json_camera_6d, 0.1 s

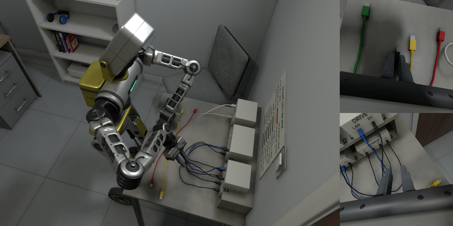R 72 234 1210, 52 76 39, -56 65 -51, 20. L 31 11 1597, 24 0 97, 92 31 -23, 11. Base. Camera 1285, 1 -61 -79
{"right": {"position": [0.072, 0.234, 1.210], "rotation": [0.638, -0.044, -0.769, -0.565, 0.652, -0.506], "gripper": 0.020}, "left": {"position": [0.031, 0.011, 1.597], "rotation": [0.304, -0.950, -0.077, 0.922, 0.313, -0.228], "gripper": 0.011}, "base": [0.000, 0.000, 0.000]}

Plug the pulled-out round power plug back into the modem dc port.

{"right": {"position": [0.072, 0.234, 1.210], "rotation": [0.638, -0.044, -0.769, -0.565, 0.652, -0.506], "gripper": 0.020}, "left": {"position": [0.033, 0.008, 1.591], "rotation": [0.313, -0.947, -0.074, 0.915, 0.322, -0.243], "gripper": 0.000}, "base": [0.000, 0.000, 0.000]}
